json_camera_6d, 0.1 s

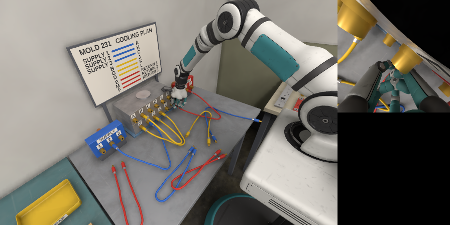R 55 -38 1024, -8 76 65, 84 -30 45, 15, tips 0 -7 145, -15 4 119, 11 17 151, -6 18 149, 21 7 91. Base. Camera 678, -9 -77 -63
{"arm": {"position": [0.055, -0.038, 1.024], "rotation": [-0.541, -0.577, 0.612, 0.838, -0.304, 0.453], "gripper": 0.015, "thumb": [0.000, -0.007, 0.145], "index": [-0.015, 0.004, 0.119], "middle": [0.011, 0.017, 0.151], "ring": [-0.006, 0.018, 0.149], "little": [0.021, 0.007, 0.091]}, "base": [0.000, 0.000, 0.000]}

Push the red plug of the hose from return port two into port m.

{"arm": {"position": [0.053, -0.039, 1.026], "rotation": [-0.539, -0.585, 0.606, 0.838, -0.300, 0.456], "gripper": 0.001, "thumb": [0.000, 0.012, 0.132], "index": [-0.016, 0.005, 0.117], "middle": [0.000, 0.000, 0.141], "ring": [0.001, -0.001, 0.139], "little": [0.020, 0.006, 0.094]}, "base": [0.000, 0.000, 0.000]}
